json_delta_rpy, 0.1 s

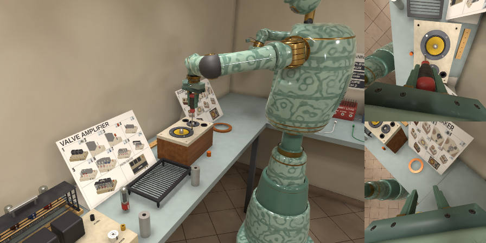R 404 -391 394, 24 38 -89, 83 -55 -1, 40. L 454 249 291, 1 0 -100, 99 -13 1, 29. Base. Camera -181 1318 735, 50 -77 -40, -84 -55 0

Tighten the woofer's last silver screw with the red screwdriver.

{"left": {"position": {"x": 0.0, "y": 0.4, "z": 0.0}, "rotation": {"roll": -0.1, "pitch": 0.0, "yaw": -5.7}, "grip": 0.00}}
